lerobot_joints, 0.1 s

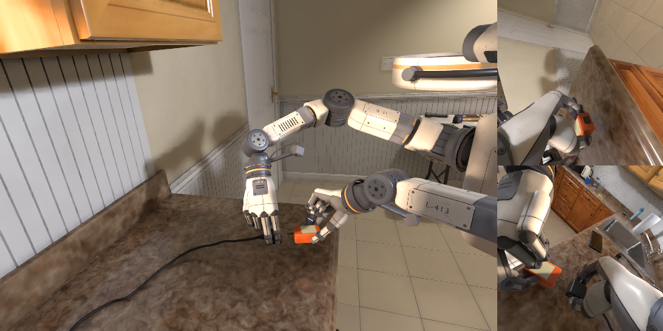R joints -56 129 38 67 157 -64 -69, 501 -281 76, -7 4 -100, 49 87 1, 24, tips 16 26 124, 24 64 126, 6 65 125, -10 43 56, -22 42 51. L joints 96 -1 -94 85 88 -36 -42, 415 -240 76, 54 -30 -79, 48 88 0, 32, tips 15 -21 124, 24 -68 125, 6 -68 125, -10 -43 56, -22 -42 51. Torso joints 543. Camera 773 196 478, -39 -84 -37, -89 45 -8
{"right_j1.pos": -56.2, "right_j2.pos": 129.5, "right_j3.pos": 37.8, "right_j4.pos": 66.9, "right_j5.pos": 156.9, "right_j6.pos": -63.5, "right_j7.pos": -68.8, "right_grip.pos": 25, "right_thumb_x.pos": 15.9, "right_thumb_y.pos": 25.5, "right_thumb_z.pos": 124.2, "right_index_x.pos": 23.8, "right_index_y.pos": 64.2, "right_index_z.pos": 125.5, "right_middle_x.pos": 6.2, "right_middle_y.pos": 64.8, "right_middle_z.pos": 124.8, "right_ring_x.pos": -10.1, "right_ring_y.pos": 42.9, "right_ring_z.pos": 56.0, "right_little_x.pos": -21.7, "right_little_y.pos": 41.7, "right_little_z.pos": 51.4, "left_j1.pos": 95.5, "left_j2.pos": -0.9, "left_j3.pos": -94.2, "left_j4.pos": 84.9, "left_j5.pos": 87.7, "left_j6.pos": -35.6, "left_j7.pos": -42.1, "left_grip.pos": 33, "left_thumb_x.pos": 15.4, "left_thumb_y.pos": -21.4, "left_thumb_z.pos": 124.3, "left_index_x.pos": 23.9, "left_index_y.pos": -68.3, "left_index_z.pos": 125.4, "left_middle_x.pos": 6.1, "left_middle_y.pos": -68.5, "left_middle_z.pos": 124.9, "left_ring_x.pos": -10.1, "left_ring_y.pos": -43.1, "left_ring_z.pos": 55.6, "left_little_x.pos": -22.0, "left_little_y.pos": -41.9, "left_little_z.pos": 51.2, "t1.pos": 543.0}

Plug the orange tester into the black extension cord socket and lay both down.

{"right_j1.pos": -56.2, "right_j2.pos": 129.5, "right_j3.pos": 37.8, "right_j4.pos": 67.0, "right_j5.pos": 156.9, "right_j6.pos": -63.5, "right_j7.pos": -68.8, "right_grip.pos": 9, "right_thumb_x.pos": 19.5, "right_thumb_y.pos": 55.5, "right_thumb_z.pos": 113.2, "right_index_x.pos": 21.0, "right_index_y.pos": 46.9, "right_index_z.pos": 119.5, "right_middle_x.pos": 5.5, "right_middle_y.pos": 51.3, "right_middle_z.pos": 119.1, "right_ring_x.pos": -10.2, "right_ring_y.pos": 43.2, "right_ring_z.pos": 55.8, "right_little_x.pos": -21.3, "right_little_y.pos": 41.7, "right_little_z.pos": 51.4, "left_j1.pos": 95.1, "left_j2.pos": -2.5, "left_j3.pos": -93.8, "left_j4.pos": 81.5, "left_j5.pos": 88.3, "left_j6.pos": -36.0, "left_j7.pos": -43.0, "left_grip.pos": 18, "left_thumb_x.pos": 18.3, "left_thumb_y.pos": -51.4, "left_thumb_z.pos": 115.0, "left_index_x.pos": 21.8, "left_index_y.pos": -51.6, "left_index_z.pos": 120.4, "left_middle_x.pos": 5.5, "left_middle_y.pos": -54.6, "left_middle_z.pos": 119.1, "left_ring_x.pos": -10.2, "left_ring_y.pos": -43.3, "left_ring_z.pos": 55.4, "left_little_x.pos": -21.3, "left_little_y.pos": -41.1, "left_little_z.pos": 50.9, "t1.pos": 543.0}
